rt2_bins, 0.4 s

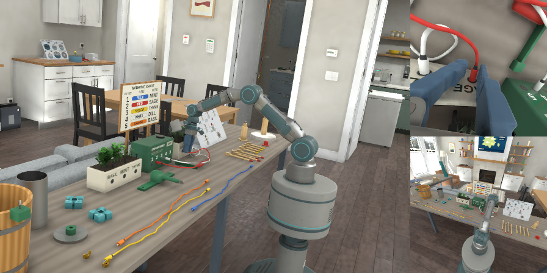R 722 36 54, 4 17 -98, -3 99 17, 24. Base. Camera -354 2008 743, 42 -87 -25, -88 -46 11

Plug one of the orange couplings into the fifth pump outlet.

0 98 152 174 124 86 76 187 128 128 128
